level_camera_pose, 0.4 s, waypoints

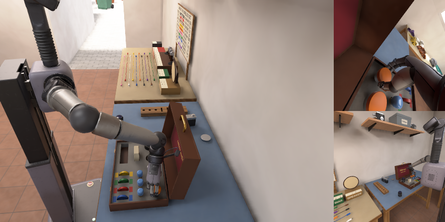R -15 738 533, 0 100 2, -15 2 -99, 34, tips 13 15 104, 20 62 106, 5 62 105, -8 34 53. Base. Camera 803, 2 56 83, 100 -4 0
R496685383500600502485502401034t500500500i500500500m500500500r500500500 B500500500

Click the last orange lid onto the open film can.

R496680383500600502485502401020t502518496i499490498m500491497r500500497
